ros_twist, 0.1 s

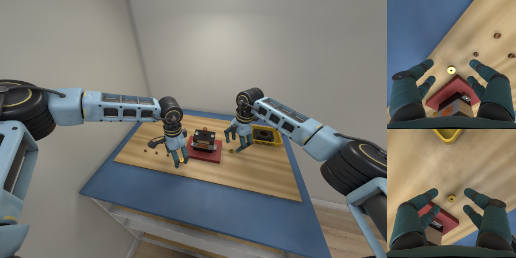R 585 -110 919, -1 1 -100, -78 -63 0, 46, tips 19 -31 131, 19 31 131, -19 31 131, -19 -31 131. L 479 132 921, 1 -1 -100, 79 61 0, 64, tips 19 40 131, 19 -40 131, -19 -40 131, -19 40 131. Base. Camera 138 13 1385, 74 11 -67, 15 -99 0

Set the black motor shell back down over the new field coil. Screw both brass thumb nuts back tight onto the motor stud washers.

right_twist: {linear: {x: 0.000, y: 0.000, z: 0.000}, angular: {x: 0.00, y: 0.00, z: 0.00}}
right_gripper: {position: 0.046}
right_thumb: {thumb_x: 0.000, thumb_y: 0.000, thumb_z: 0.000}
right_index: {index_x: 0.000, index_y: 0.000, index_z: 0.000}
right_middle: {middle_x: 0.000, middle_y: 0.000, middle_z: 0.000}
right_ring: {ring_x: 0.000, ring_y: 0.000, ring_z: 0.000}
left_twist: {linear: {x: 0.000, y: 0.000, z: 0.000}, angular: {x: 0.00, y: 0.00, z: 0.00}}
left_gripper: {position: 0.064}
left_thumb: {thumb_x: 0.000, thumb_y: 0.000, thumb_z: 0.000}
left_index: {index_x: 0.000, index_y: 0.000, index_z: 0.000}
left_middle: {middle_x: 0.000, middle_y: 0.000, middle_z: 0.000}
left_ring: {ring_x: 0.000, ring_y: 0.000, ring_z: 0.000}
cmd_vel: {linear: {x: 0.000, y: 0.000}, angular: {z: 0.00}}
